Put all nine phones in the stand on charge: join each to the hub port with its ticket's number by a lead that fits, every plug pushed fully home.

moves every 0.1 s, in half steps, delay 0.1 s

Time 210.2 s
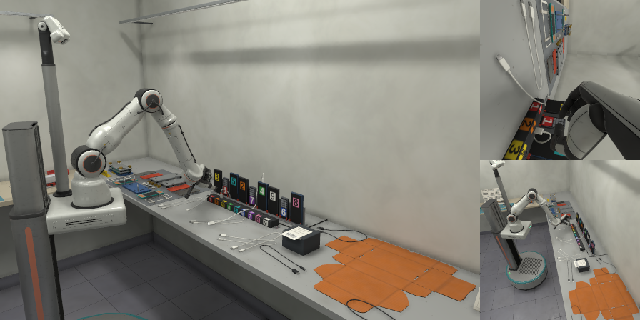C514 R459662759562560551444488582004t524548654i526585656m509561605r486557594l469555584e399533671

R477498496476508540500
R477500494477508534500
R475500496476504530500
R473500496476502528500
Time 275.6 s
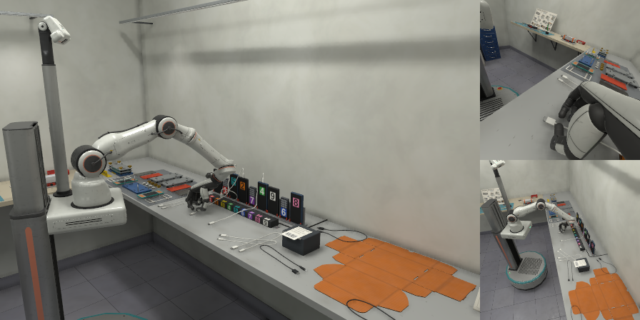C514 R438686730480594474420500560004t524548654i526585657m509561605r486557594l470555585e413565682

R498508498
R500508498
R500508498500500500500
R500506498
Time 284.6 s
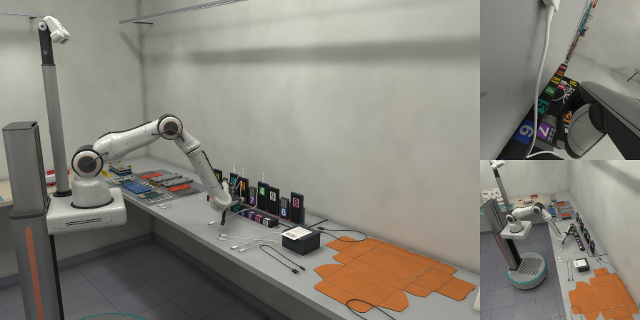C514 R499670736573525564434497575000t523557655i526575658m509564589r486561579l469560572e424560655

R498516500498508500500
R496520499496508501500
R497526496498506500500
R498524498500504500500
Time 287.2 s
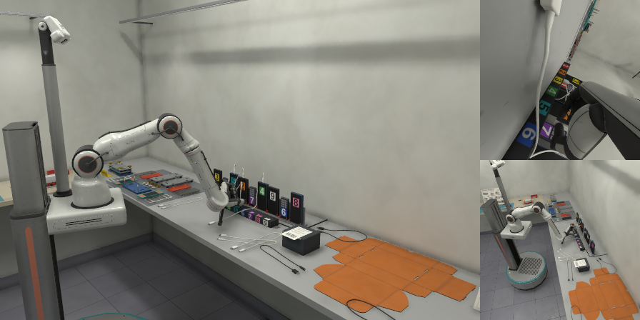C514 R499671736576525560439499579004t524549654i525586657m509562605r486558591l469557582e424560657

R491490491r500499502l501499502
R481482485
R470468474
R462460467496500511500
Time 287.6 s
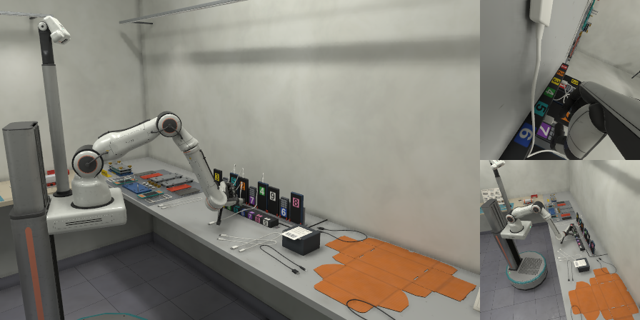C514 R497669734576525560439499579004t524549654i525586657m509562605r486557594l470556584e423557656

R466462467488502526500
R475470470484506537500
R481484473479508544500
R486496474475508546500
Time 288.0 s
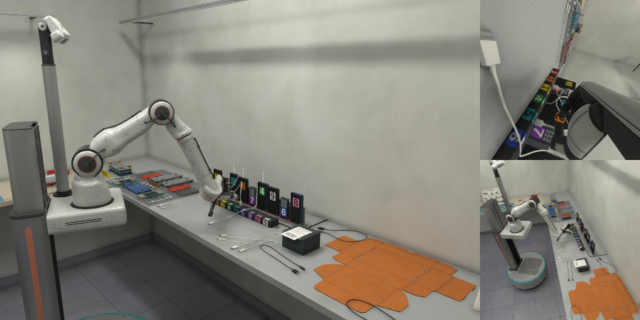C514 R490663727572542556441494580004t524549654i525586657m509562605r486557594l470555585e416543652

R489500471475510546500
R487504470472512543500
R487506468472514541500
R485506470471514537500
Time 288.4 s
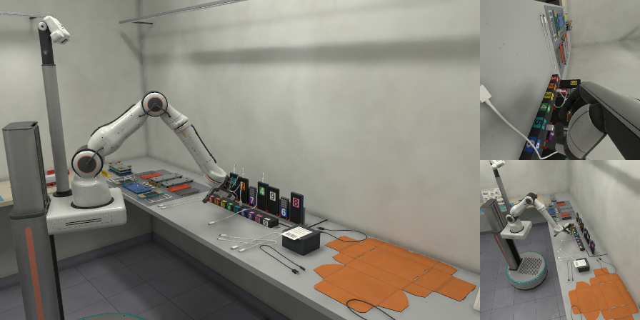C514 R486665720556572541449491586004t524549654i525586657m509562605r486557594l470555585e410535651

R485508468471512535500
R483510468470510531500
R485510468470510529500
R483510470468508525500
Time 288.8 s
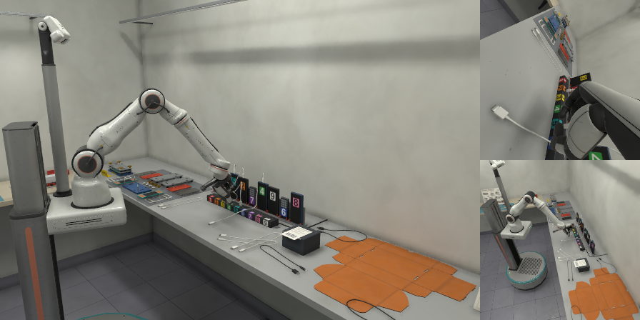C514 R482668712537591519458498591004t524549654i525586657m509562605r486557594l470555585e408532651

R481512471465506524500
R481512473463504522500
R481512473462502518500
R484510478464500514500
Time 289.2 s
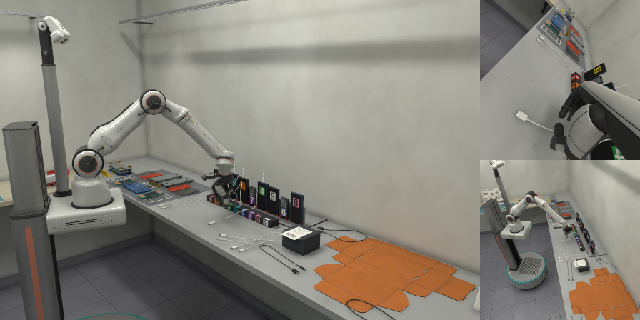C514 R477671704520598494462514591004t524549654i525586657m509562605r486557594l470555585e409534655

R485510482465498512500
R488508486471498509500
R490504489479498505500
R493502495486498502500
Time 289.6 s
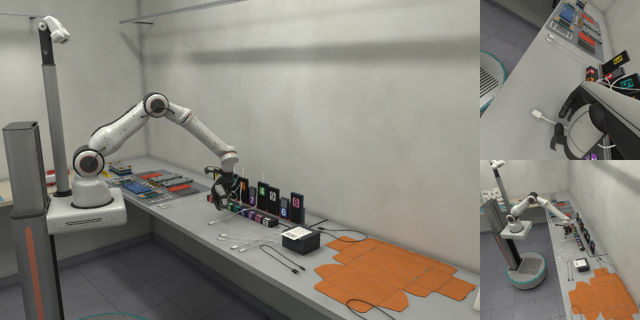C514 R475673699512595470459532585004t524549654i525586657m509562605r486557594l470555585e410538660

R495500497
R495500497498500500500
R498498498
hold
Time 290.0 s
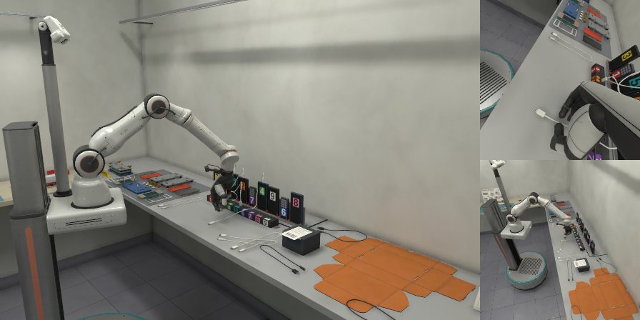C514 R474674698511593464458537583004t524549654i525586657m509562605r486557594l470555585e410539662

hold
hold
hold
R498482498
R498468498500500502500
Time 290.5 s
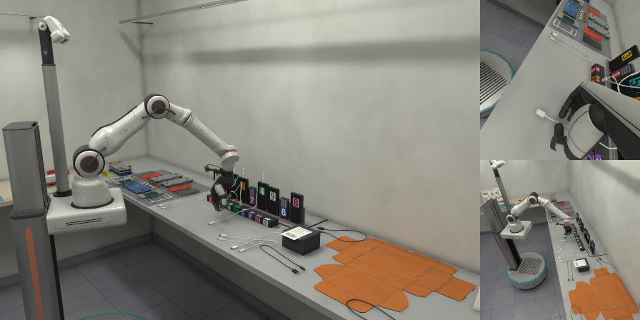C514 R474674698511593464458537583004t524549654i525586657m509562606r486557594l470555585e410539662

R495478495506504513500
R493504491510508525500
R490534489515510534500
R488552488518508540500
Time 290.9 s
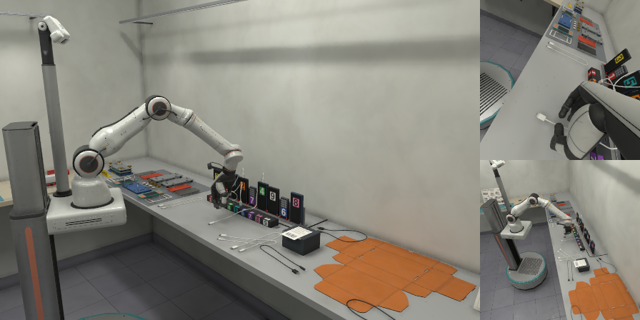C514 R472671697499595469457528586004t524549654i525586657m509562605r486557594l470555585e412541660

R488554488520504535500
R490546489519502529500
R491530493513500520500
R493516495508498511500
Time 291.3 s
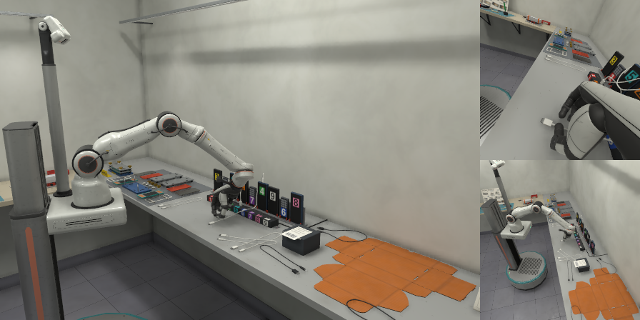C514 R468682696475595482455505589004t524549654i525586657m509562606r486557594l470555585e423558657

R495506497505500505500
R498504498503500504500
hold
hold
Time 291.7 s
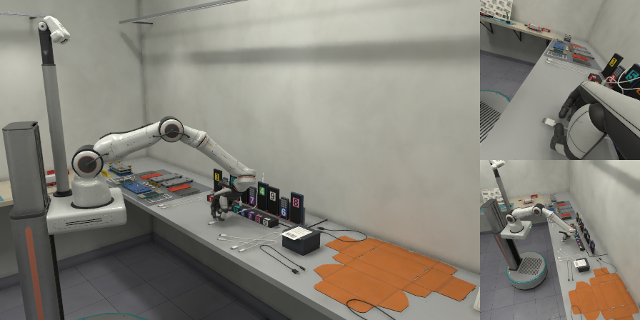C514 R468684696471594485454500589004t524549654i525586657m509562606r486557594l470555585e425563655

hold
R500498498
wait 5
R498498500
hold
hold
hold
R498500498505502491500
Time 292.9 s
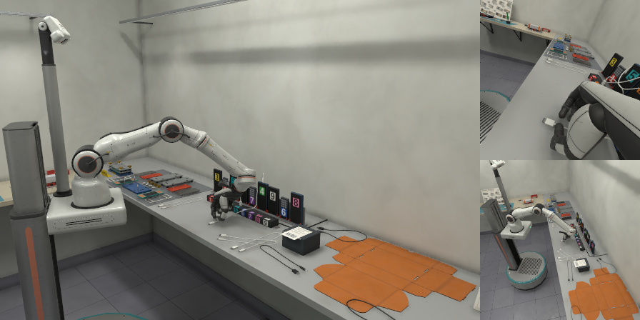C514 R468684696471594484454501589004t524549654i525586657m509562606r486557594l470555585e425563656

R497500496510502484500
R495498495511500482500
R495498497509500482500
R496504499506500489500
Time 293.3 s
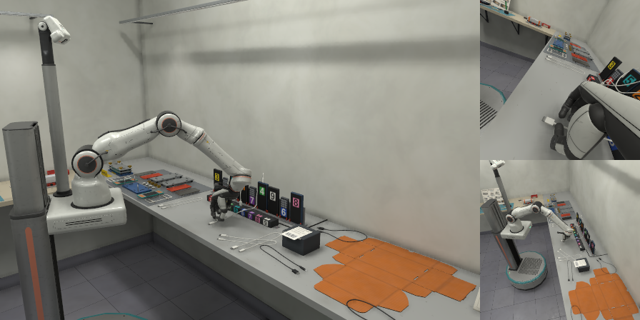C514 R468684696481598491455500589004t524549654i525586657m509562606r486557594l470555585e423557654

R498508498
R500512500
R498510500
R498508498
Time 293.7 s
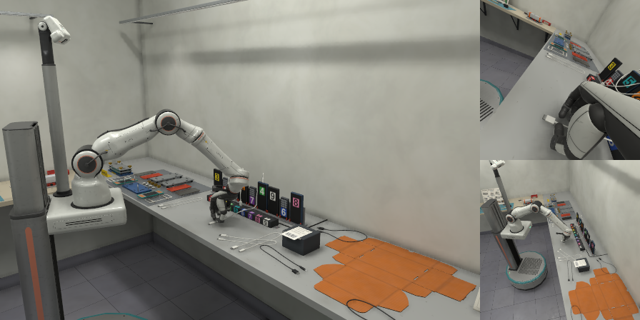C514 R468686696484598493455499589004t524549654i525586657m509562606r486557594l470555585e423555653

R498504498
R500504498
hold
hold
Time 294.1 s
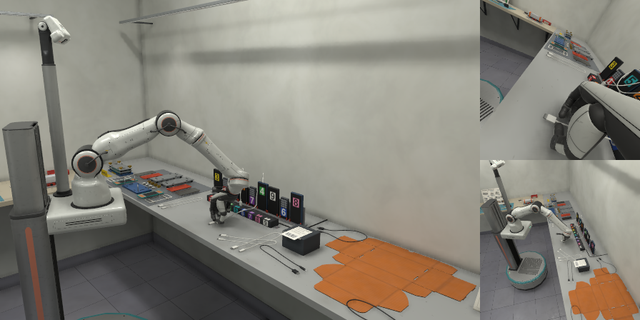C514 R468688696484598493455499589004t524549654i525586657m509562606r486557594l470555585e423556653

R498498500
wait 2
Rt500502501i500497500
Rt500504501i501494500
Rt500504500
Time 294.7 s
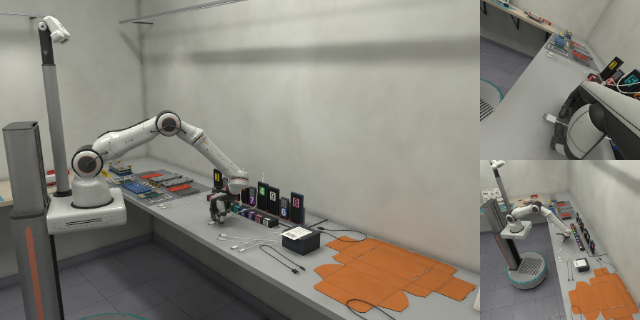C514 R468688696484598493455500589003t524549654i525585657m509562605r486557594l470555585e423556654

Rt500504500i501494500
Rt500503500i501494500
Rt500503500i500494500
Rt500504500i500494499
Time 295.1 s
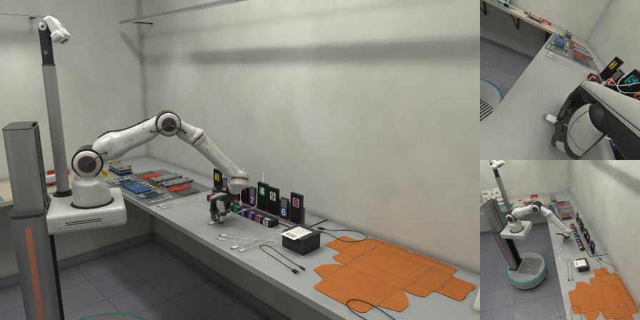C514 R468688696484598493455500589000t524554655i526577657m509562606r486557594l470555585e423556654

Rt500505500i500498499
Rt501502498i501497498r500500499
Rt501504497i501494497m500500497r500501497l500500498
Rm500500495r500500496l500500497
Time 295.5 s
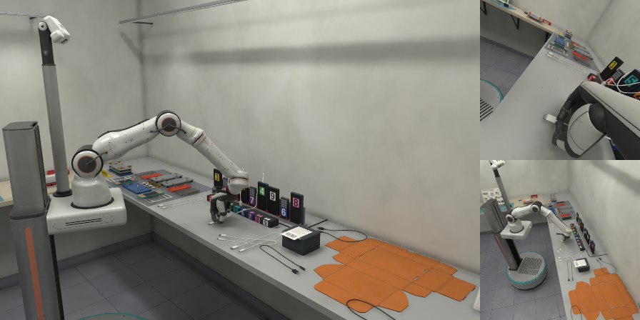C514 R468688696484598493455500589000t524556656i526575658m509562606r486557594l470555585e423556654

Rr500500496l501500496
Ri501495497m500500496r500501496l501501497
R498496498l500501498
R498480498
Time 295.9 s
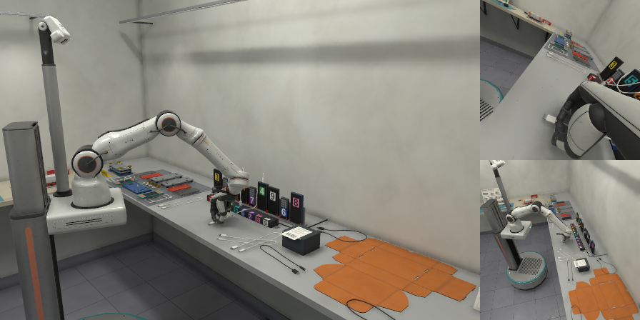C514 R468688696484598493455500589000t524555655i526574657m509562600r486557589l470556580e423556654

R500460500502500498500m500500499l500500499
R499436504505502495500
R497422509511504490500
R499414520521508480500
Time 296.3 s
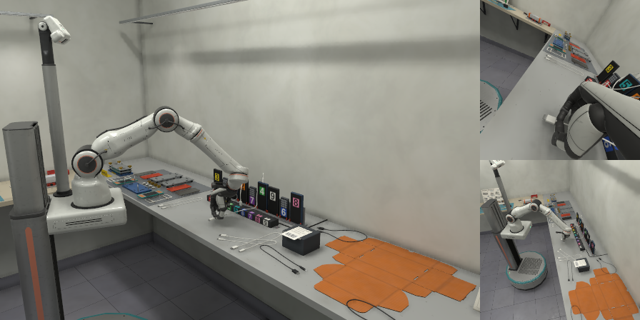C514 R468680697486599494456499590000t524555655i527574657m509562598r486558588l469556579e420550653

R499416533530508469500
R499428545531506463500
R501444559528502459500
R501460573524496458500
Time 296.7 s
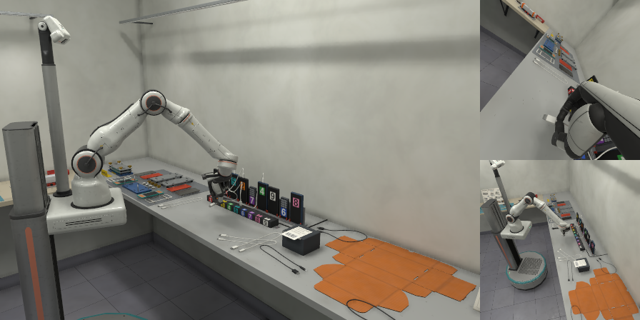C514 R469663705508599513459491591000t524555655i527574657m510562598r486558588l470556579e408532649

R503472583519490456500
R504482592515486455500
R505490596513486453500
R505494598509484454500
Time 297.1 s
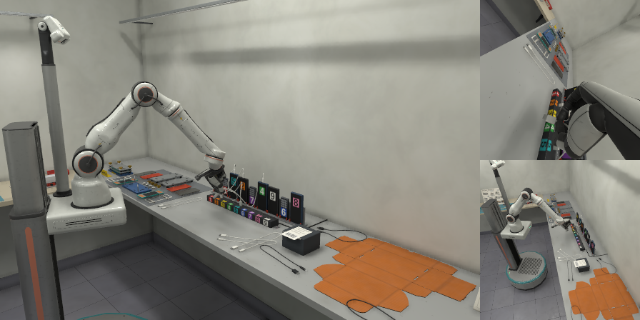C514 R472656724537588528451493587000t524555655i527574657m510562598r486558588l470556579e400526653

R503498597507482454500
R507500596505482455500
R514504589503482455500
R531522556502484461500
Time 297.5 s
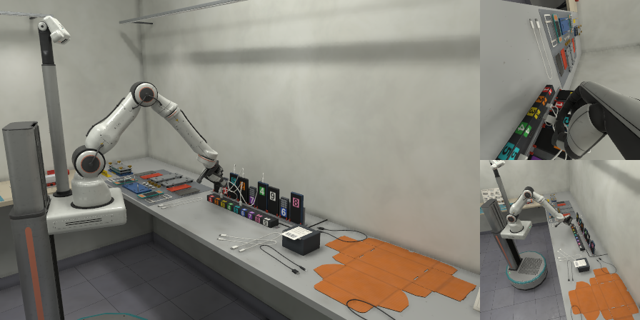C514 R475655745561570537441508580000t524555655i527574657m510562598r486558588l470556579e398527662

R547540515501486469500
R552548486503492481500
R546546472503496491500
R531536477
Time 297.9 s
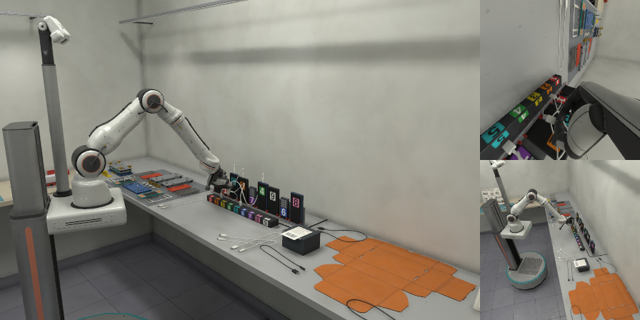C514 R485661752571555543437522575000t524555655i527574657m510562598r486558588l470556579e404535667

R518524487
R509512494
hold
R502500498
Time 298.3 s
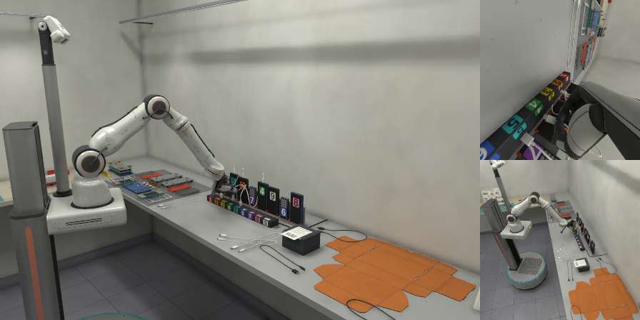C514 R490668749571554544437522574000t524555655i527574657m510562598r486558588l470556579e409541667

hold
hold
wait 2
R500502502504500501500
R503506506508502501500
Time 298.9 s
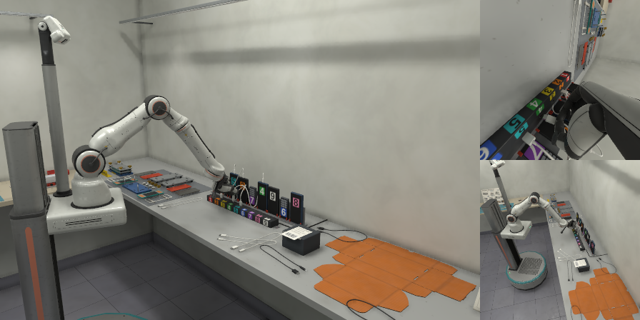C514 R490668749571554544437522574000t524555655i527574657m510562598r486558588l470556579e409541667

R503508506
R501506506
R501504504
R500506502
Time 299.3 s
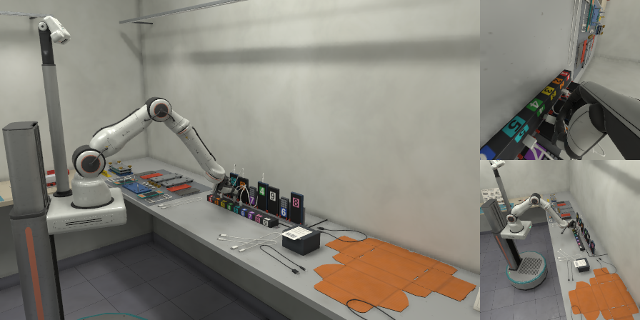C514 R491669750571553546437519576000t524555655i527574657m510562598r486558588l470556579e410544668

R500504502502500500500
R500500502
R500498500
R500500500502498500500t501506497i501494497m500500498r499500498l501501499
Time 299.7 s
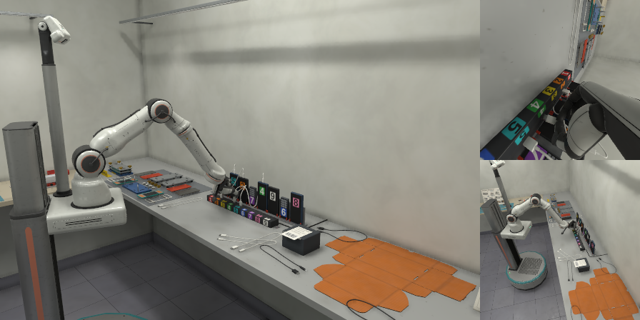C514 R491671751571553546437519576000t524555655i527574657m510562598r486558588l470556579e411545668

R495500495509496493500t501507497r499501498l501501498
R492502489518494485500i501493496m500500497r500501497l500501498
R492504485523494480500t501508496m500501497l500500498
R491504483523494480500i502492496r500501497l500500498
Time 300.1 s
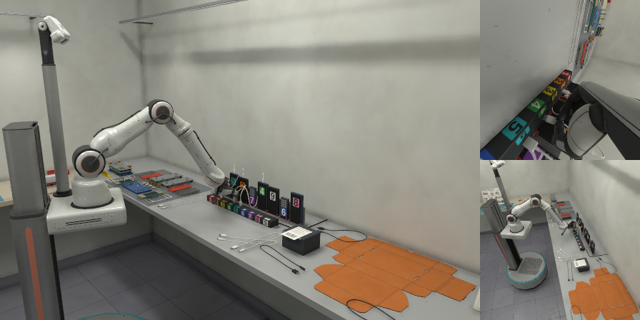C514 R491670751573546551436517575000t524555655i527574657m510562596r486559585l470558577e413546668

R493504483523494480500t502509496i502492495m499500497l501501498
R493506483523494482500t501507496i501493496r499501498
R498506484522496497500t500505497i500495497m499500500r499500500l501500500
R504502487520498511500t501505498m500500503r500499502l500499502
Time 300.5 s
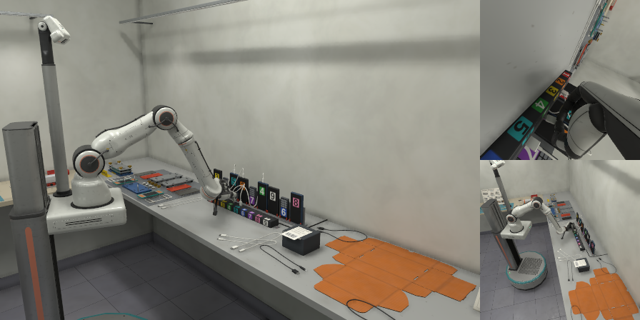C514 R489670749575526560435513575000t524555655i527573657m509563592r486560582l470558575e417553666

R506502489519500519500m500500504r500499503l501499503
R506502489519500519500
R503502491514500512500
hold
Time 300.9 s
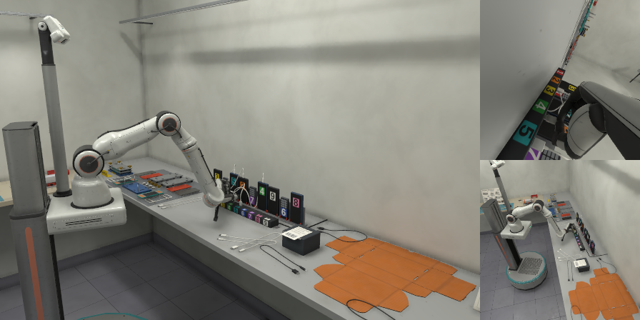C514 R490670747572526564435495575000t524555655i526574657m509562596r486559585l470557577e421559663

hold
R498510498495502495500m500500502r500500501l500500501
R495516497491504491500
R493520497
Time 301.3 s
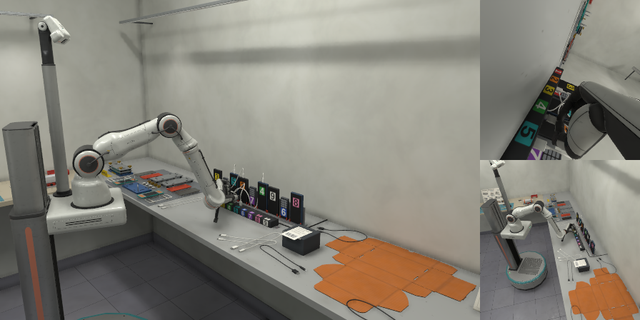C514 R491670747572525564435494576000t524555655i526574657m509562596r486559586l470557578e422559663

R495522497496502499500
R497528496498502500500
R497528496
hold
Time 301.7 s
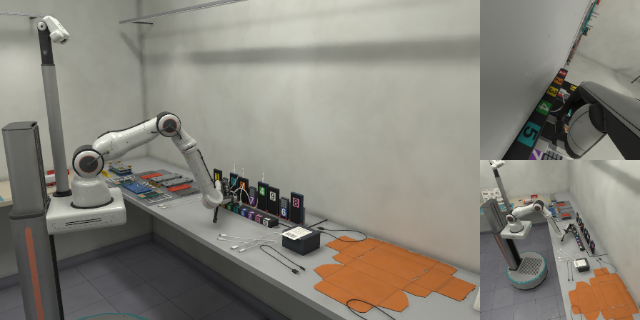C514 R490672747574524562436499577000t524556655i526575657m509562597r486559586l469557578e421559664

Rt501504498
R497518496t501505498m500500499
R497510496t501505497i501493496r500500499l501500499
R497504496t501506497i501492496m500500498r500500498l501500498
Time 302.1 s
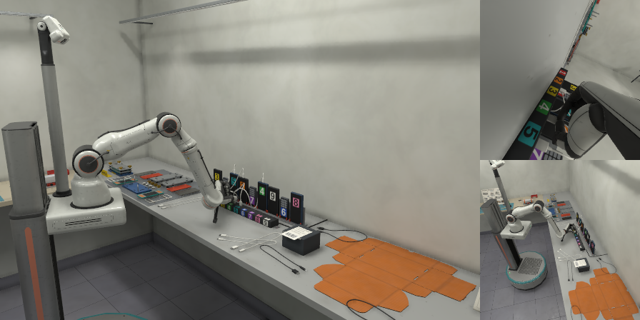C514 R490672747574525562436498577000t524556655i526575657m509562597r486559586l469557578e421559664

R495496497i502492496m500501498r500501497
Rt502507496i502491495m500501497r500501497l500501498
Ri502491495m500501497l500501498
Rt501508496i501490495m500500497r500501497l500501498
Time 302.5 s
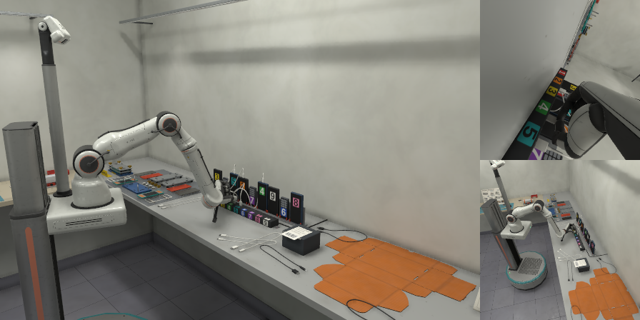C514 R490671746574525562436498577000t524556655i527574657m509563594r486560583l469558576e421558664

Rt501509495m500500497l500501498
Ri502490494
Rt501505496i501495495m500500502r500499502l501499502
Rt501498498i500504498m500499507r499500505l501497504
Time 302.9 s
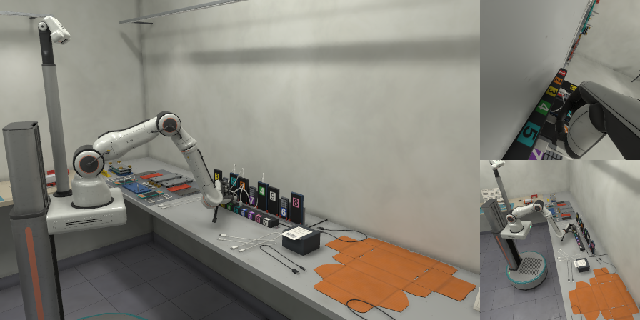C514 R490671746574525562436498577000t524556655i526574657m509563590r486560581l469559574e421558664

Rt501493500i499510499m500499512r500496508l501497509
Rt500492501i498511501r500498509l500499505
R500496498i499507501m499500507l501500502
Rt500498500i500502500r500500503l501500503
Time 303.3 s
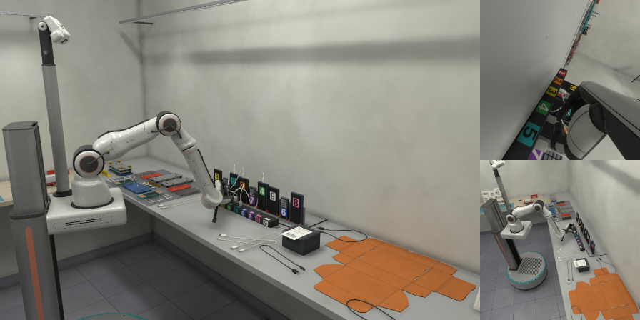C514 R490671746574525562436499577003t524549655i525584657m509562603r486557591l469556581e421558664

Rr500500502
Rm500500501
R497496496
R495494495
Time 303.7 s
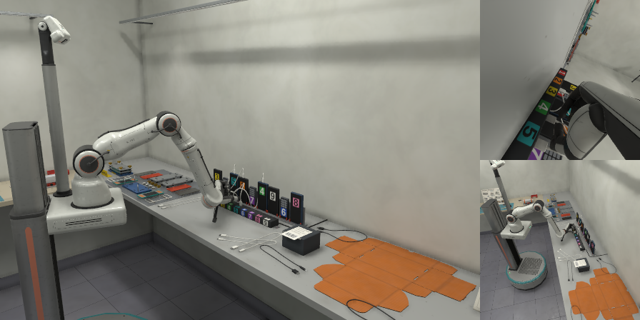C514 R490671746574525562436499577004t525548654i526585656m509562605r486557594l470556584e421558663

R491492493
R486488488
R475474480
R463462471499500504500
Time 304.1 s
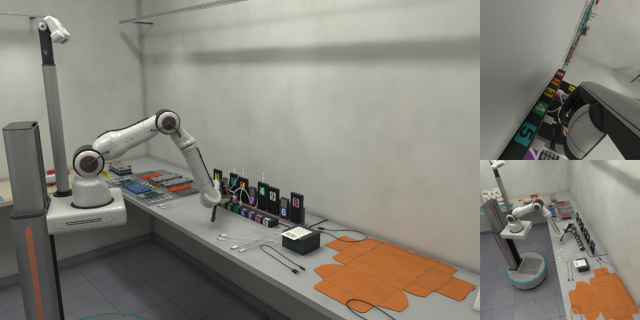C514 R488669744574525562436499577004t525548654i526585656m509562605r486557594l470556584e420556663

R448458476497498519500
R437466486493496533500
R433478496490496542500
R432492505489496546500
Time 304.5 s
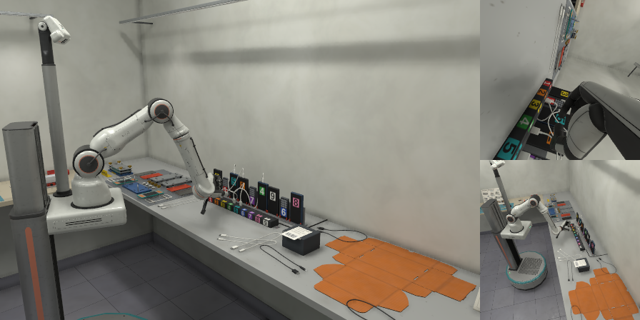C514 R476662740568540562436490576004t525548654i526585656m509562605r486557594l470556584e414544660

R431500511487496549500
R427502514485494549500
R425504514483494549500
R425506514481494546500
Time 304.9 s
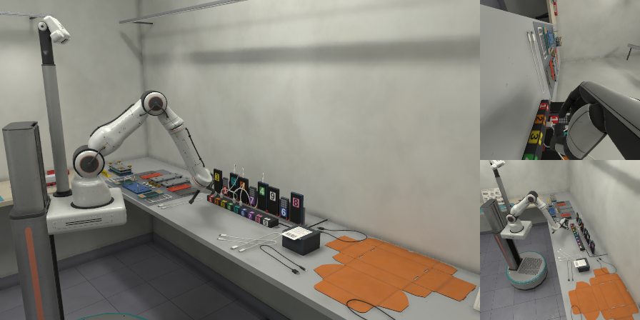C514 R459664743547566558440476576004t525548654i526585656m509562605r486557594l470556584e408536660

R419506515479494544500
R417506515479494544500
R419508515476494542500
R418508517474492539500
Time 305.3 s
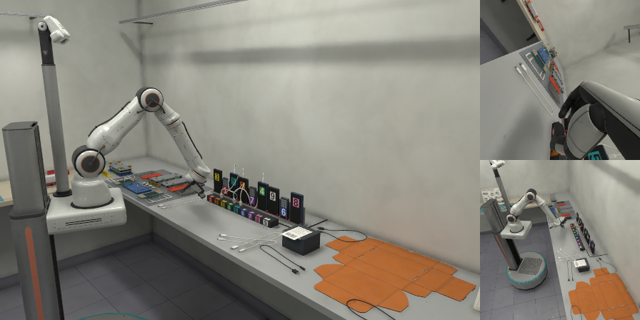C514 R440667745519586547446469578004t525548654i526585656m509562605r486557594l470556584e403532664

R416508517471490535500
R414508518469490535500
R414510520467490532500
R416512517466488528500
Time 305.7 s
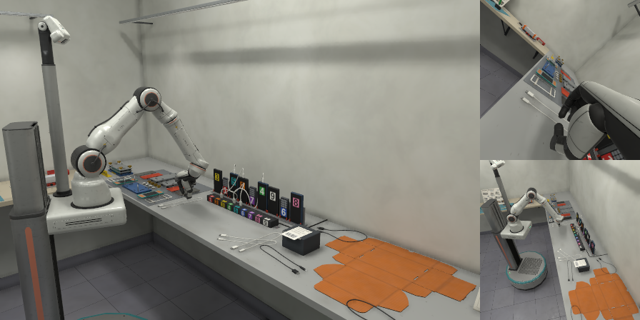C514 R421670749492596526448474581004t525548654i526585656m509562605r486557594l470556584e399532671

R416514517465486524500
R424518516467486519500
R441528511474490514500
R460538506483494509500
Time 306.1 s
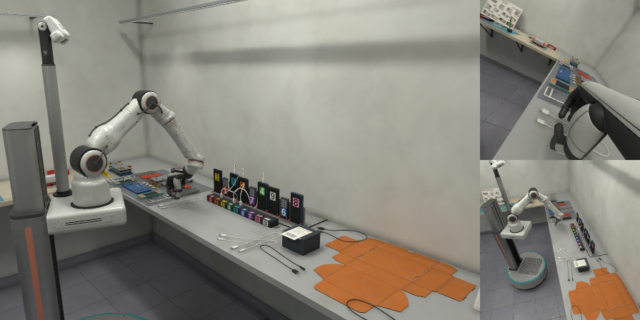C514 R403674751475597499443486581004t525548654i526585656m509562605r486557594l470556584e395537681

R480534501492496503500
R492524501
R498512498
R500506498
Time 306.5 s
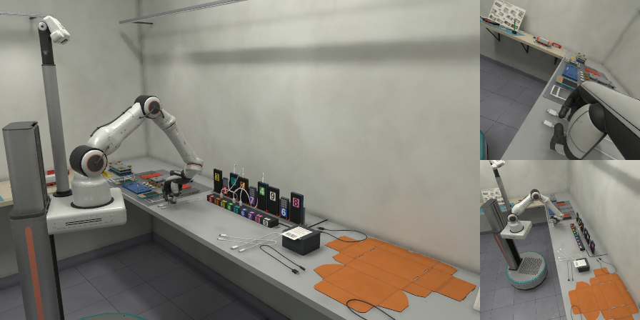C514 R399681751473596492441490580004t525548654i526585656m509562605r486557594l470556584e396542686

hold
hold
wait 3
R500500498
R498504498
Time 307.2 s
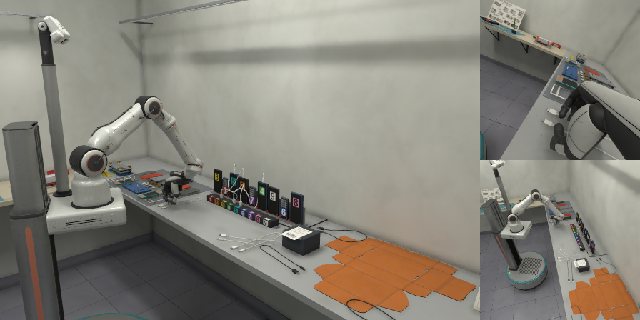C514 R399682752473596493441489580004t525548654i526585656m509562605r486557594l470556584e396543686

R496508499
R495510497500498500500
R497510496
R498508498
